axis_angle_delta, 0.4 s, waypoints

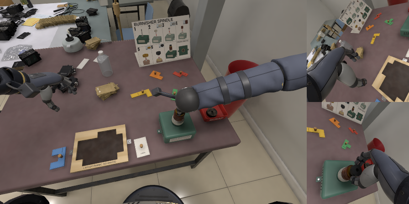R 476 -109 199, 0 0 -100, 95 -32 0, 40, tips 16 19 124, 24 74 125, 7 74 125, -10 43 56, -22 41 51. L 420 319 322, 0 -1 -100, -95 30 0, 64, tips 15 -7 125, 24 -86 126, 6 -86 125, -10 -40 66, -22 -39 60. Base. Head 2 53. Camera 123 2 715, 60 2 -80, 3 -100 0

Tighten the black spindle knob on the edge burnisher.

right position: -0.1 0.0 0.0; rotation: 0.00 0.00 1.00 49.5; gripper: 4.2; thumb: 0.0 0.0 0.0; index: 0.0 0.0 0.0; middle: 0.0 0.1 0.1; ring: 0.0 -0.2 0.7; little: 0.0 -0.2 0.6
left position: 0.0 0.0 0.0; gripper: 6.4; thumb: 0.0 0.0 0.0; index: 0.0 -0.1 0.0; middle: 0.0 -0.1 0.0; ring: 0.0 0.0 0.0; little: 0.0 -0.1 0.0
base: 0.0 0.0 0.0
head: -0.1 -0.1
